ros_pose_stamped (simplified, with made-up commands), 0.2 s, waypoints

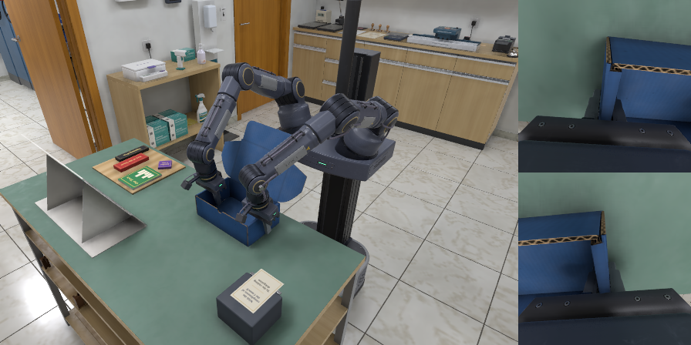R 572 -137 18, -22 0 -98, -1 -100 0, 13. L 574 94 18, -24 1 -97, -1 -100 0, 14. Base. Camera 1248 633 770, -65 -55 -53, -65 76 0
right_pose: {position: {x: 0.5716, y: -0.1373, z: 0.0177}, orientation: {x: -0.994, y: 0.007, z: 0.109, w: 0.001}}
right_gripper: {position: 0.0134}
left_pose: {position: {x: 0.5744, y: 0.0941, z: 0.0184}, orientation: {x: -0.993, y: 0.005, z: 0.122, w: 0.002}}
left_gripper: {position: 0.0141}
base: {forward: 0.0000, left: 0.0000, turn_left: 0.000}

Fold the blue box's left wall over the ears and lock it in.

right_pose: {position: {x: 0.5668, y: -0.1400, z: -0.0004}, orientation: {x: -0.990, y: 0.007, z: 0.139, w: 0.000}}
right_gripper: {position: 0.0065}
left_pose: {position: {x: 0.5694, y: 0.0945, z: 0.0088}, orientation: {x: -0.990, y: 0.007, z: 0.140, w: 0.005}}
base: {forward: 0.0001, left: 0.0000, turn_left: 0.000}
